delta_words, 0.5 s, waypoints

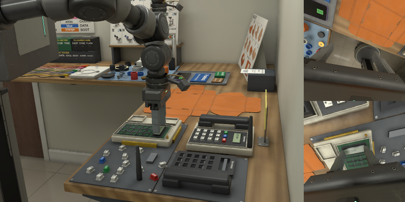R 5 389 946, 0 100 0, -30 0 -95, 53. L 27 211 1455, 0 100 0, -15 0 -99, 110. Base. Camera 1240, -1 31 95, 100 5 0

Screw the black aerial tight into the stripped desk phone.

R left 16 up 46 near 69 ccw 26 close 21 L near 1 tipaway 0 B500500501
